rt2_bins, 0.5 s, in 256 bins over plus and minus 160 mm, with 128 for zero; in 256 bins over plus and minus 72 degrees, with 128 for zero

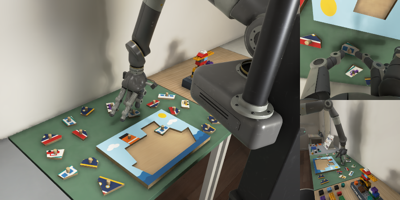R 582 120 49, 0 0 -100, -50 87 0, 30, tips 0 -28 176, 30 125 157, 0 25 178, -30 119 162. Base. Camera -436 630 782, 74 -43 -52, -45 -89 9

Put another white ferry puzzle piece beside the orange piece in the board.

0 129 128 118 128 128 128 234 128 134 128 128 128 128 128 121 128 128 128 128 128 128 128
